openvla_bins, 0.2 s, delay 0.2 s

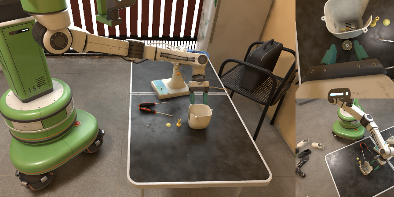R 268 33 1173, 3 100 6, -99 3 -10, 56. Camera 1294, 3 -79 -61

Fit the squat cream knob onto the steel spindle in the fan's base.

127 133 130 128 128 128 127
